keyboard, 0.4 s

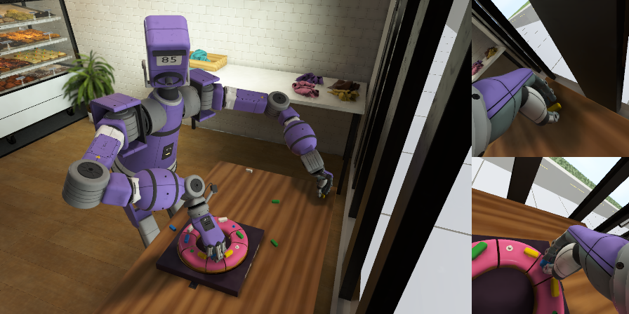R -37 771 704, 4 100 -1, 57 -4 -82, 6, tips 16 36 124, 25 56 126, 6 58 124, -10 43 55. L 398 834 1118, 0 100 -1, -73 -1 -69, 22, tips 15 -29 125, 24 -66 125, 6 -65 126, -10 -40 66. Base. Camera 855, 2 51 86, 100 -3 0

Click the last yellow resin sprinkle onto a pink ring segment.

R> a2 f16 w2 x6 thumb -3 -9 9 index 2 7 5 middle -1 3 3 L> f2 x22 thumb 0 -6 0 index 0 8 0 middle 0 6 0
